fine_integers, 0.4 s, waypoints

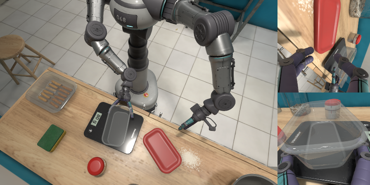R 452 143 43, 92 25 -30, 26 -97 0, 83, tips 0 -50 96, 8 50 96, -8 49 97. L 405 393 89, 61 -40 -68, 57 -37 73, 29, tips 0 20 96, 8 -20 96, -8 -20 97. Camera 601 305 657, -40 -20 -89, -44 90 0
45158,14317,4294,-23899,-3198,-17627,8320,0,-5038,9569,760,4958,9641,-760,4917,9651,40541,39283,8921,20854,11322,4919,2906,0,2042,9589,760,-1976,9648,-760,-2013,9663

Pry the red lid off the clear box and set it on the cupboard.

40087,12978,6129,-23899,-3195,-17625,8320,0,-5105,9565,760,4976,9646,-760,4840,9656,40540,39282,8922,20855,11323,4921,2937,0,2038,9594,760,-2028,9630,-760,-2022,9658
